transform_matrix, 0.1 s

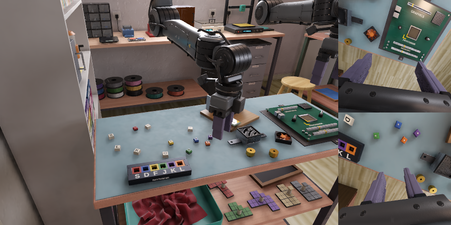R 494 -230 106, 0 0 -100, -42 91 0, 40. L 524 139 217, 0 0 -100, 0 100 0, 94. Base. Camera 908 -599 472, -78 38 -50, 43 90 0
right matrix: -0.906 -0.423 -0.002 0.494 -0.423 0.906 -0.005 -0.230 0.004 -0.003 -1.000 0.106; gripper: 0.040
left matrix: -1.000 0.000 -0.001 0.524 0.000 1.000 0.000 0.139 0.001 0.000 -1.000 0.217; gripper: 0.094
base: 0.000 0.000 0.000

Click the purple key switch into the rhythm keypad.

right matrix: -0.788 -0.616 -0.001 0.456 -0.616 0.788 -0.005 -0.214 0.004 -0.003 -1.000 0.083; gripper: 0.027
left matrix: -1.000 0.000 0.000 0.524 0.000 1.000 0.000 0.139 0.000 0.000 -1.000 0.217
